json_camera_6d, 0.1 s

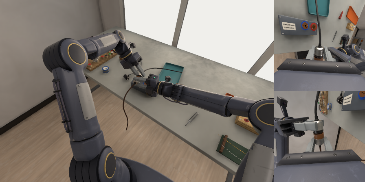R -3 -50 690, -87 -25 42, 13 71 70, 30. L 21 -88 721, 55 73 41, 68 -10 -72, 30. Camera 656, 0 -66 -75
{"right": {"position": [-0.003, -0.050, 0.690], "rotation": [0.476, -0.660, 0.581, 0.132, 0.707, 0.695], "gripper": 0.030}, "left": {"position": [0.021, -0.088, 0.721], "rotation": [0.483, -0.681, 0.551, 0.681, -0.102, -0.725], "gripper": 0.030}}

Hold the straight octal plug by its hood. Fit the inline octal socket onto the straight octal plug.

{"right": {"position": [0.004, -0.055, 0.696], "rotation": [0.497, -0.651, 0.574, 0.131, 0.710, 0.692], "gripper": 0.000}, "left": {"position": [0.021, -0.083, 0.719], "rotation": [0.507, -0.618, 0.601, 0.693, -0.123, -0.711], "gripper": 0.000}}
